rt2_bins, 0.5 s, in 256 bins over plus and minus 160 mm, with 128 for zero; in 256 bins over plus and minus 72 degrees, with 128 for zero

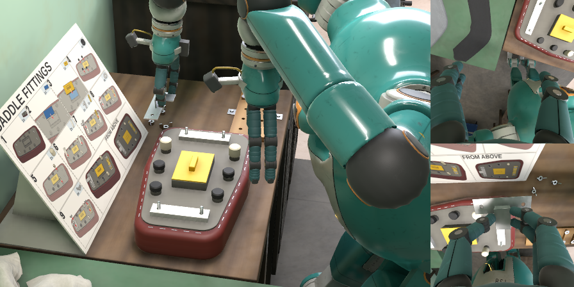R 447 -140 158, 7 -2 -100, -23 -97 1, 23, tips 0 -19 145, 12 20 146, -12 20 146. L 301 250 290, 0 0 -100, 0 -100 0, 126, tips 0 75 145, 12 -74 147, -12 -74 147. Base. Camera 430 1165 912, -6 -83 -56, -100 6 1

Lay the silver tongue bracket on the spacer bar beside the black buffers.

0 115 234 129 128 128 34 239 128 128 128 128 128 128 128 128 128 128 128 128 128 128 128 0 128 128 128 128 128 128 128 128 128 128 128 128
